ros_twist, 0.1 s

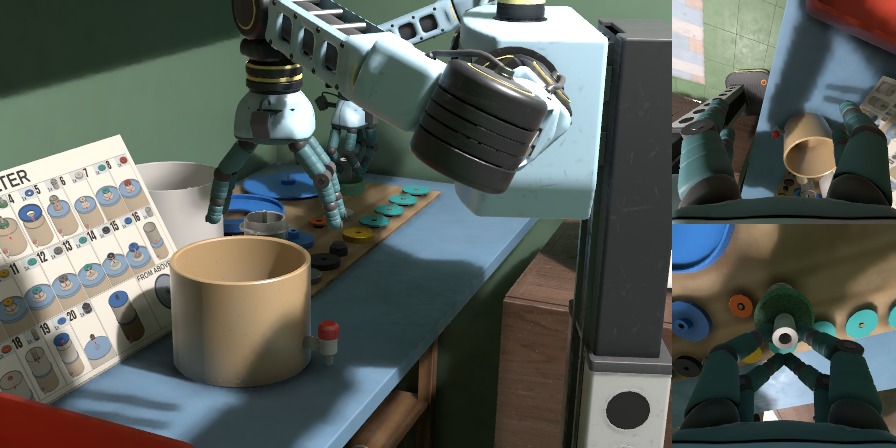R 298 -575 118, 0 -1 -100, -57 -82 1, 17, tips 18 -15 131, 19 18 131, -19 5 130, -19 -5 130. L 330 283 297, 0 0 -100, 100 -5 0, 112, tips 18 66 131, 19 -66 131, -19 -66 131, -19 66 131. Base. Camera 182 1366 640, 7 -95 -31, -100 -8 1

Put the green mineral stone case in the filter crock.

right_twist: {linear: {x: 0.039, y: 0.239, z: 0.046}, angular: {x: 0.00, y: 0.00, z: 0.00}}
right_gripper: {position: 0.002}
right_thumb: {thumb_x: 0.000, thumb_y: 0.000, thumb_z: 0.000}
right_index: {index_x: 0.000, index_y: 0.000, index_z: 0.000}
right_middle: {middle_x: 0.000, middle_y: 0.000, middle_z: 0.000}
right_ring: {ring_x: 0.000, ring_y: 0.000, ring_z: 0.000}
left_twist: {linear: {x: 0.000, y: 0.000, z: 0.000}, angular: {x: 0.00, y: 0.00, z: 0.00}}
left_gripper: {position: 0.112}
left_thumb: {thumb_x: 0.000, thumb_y: 0.000, thumb_z: 0.000}
left_index: {index_x: 0.000, index_y: 0.000, index_z: 0.000}
left_middle: {middle_x: 0.000, middle_y: 0.000, middle_z: 0.000}
left_ring: {ring_x: 0.000, ring_y: 0.000, ring_z: 0.000}
cmd_vel: {linear: {x: 0.000, y: 0.000}, angular: {z: 0.00}}
